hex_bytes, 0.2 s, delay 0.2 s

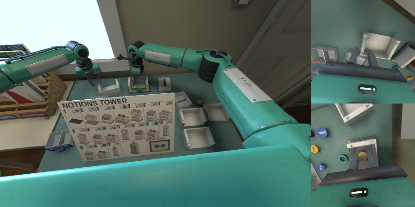R -135 516 557, -20 98 -2, -11 -1 99, 27. L -358 494 502, 0 100 -1, 93 0 38, 30. Base. Head -6 54. Camera 588, 0 81 58, 100 0 0

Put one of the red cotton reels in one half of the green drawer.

7EE800860800800800C92800800800800800800B9C800800800800800
